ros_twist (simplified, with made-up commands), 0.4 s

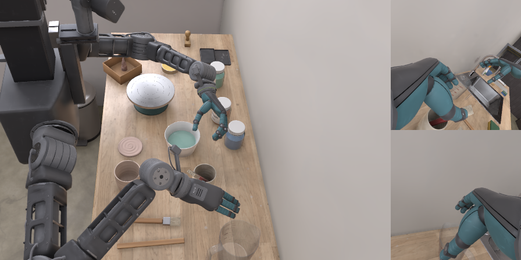R 481 -406 283, 45 19 -87, 75 -62 25, 91, tips 15 -6 125, 21 100 126, 4 100 125, -13 100 122. L 495 -142 263, -54 -75 -39, -80 59 -3, 55, tips 15 -12 125, 21 -82 126, 4 -82 126, -12 -82 121. Base. Camera 252 -934 1249, 16 62 -77, 98 -17 7

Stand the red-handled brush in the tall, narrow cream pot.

right_twist: {linear: {x: 0.000, y: 0.000, z: 0.000}, angular: {x: 0.00, y: 0.00, z: 0.00}}
right_gripper: {position: 0.091}
right_thumb: {thumb_x: 0.000, thumb_y: 0.000, thumb_z: 0.000}
right_index: {index_x: 0.000, index_y: 0.000, index_z: 0.000}
right_middle: {middle_x: 0.000, middle_y: 0.000, middle_z: 0.000}
right_ring: {ring_x: 0.000, ring_y: 0.000, ring_z: 0.000}
left_twist: {linear: {x: -0.004, y: 0.003, z: 0.009}, angular: {x: 0.00, y: 0.00, z: 0.00}}
left_gripper: {position: 0.055}
left_thumb: {thumb_x: 0.000, thumb_y: 0.000, thumb_z: 0.000}
left_index: {index_x: 0.000, index_y: 0.000, index_z: 0.000}
left_middle: {middle_x: 0.000, middle_y: 0.000, middle_z: 0.000}
left_ring: {ring_x: 0.000, ring_y: 0.000, ring_z: 0.000}
cmd_vel: {linear: {x: 0.000, y: 0.000}, angular: {z: 0.000}}
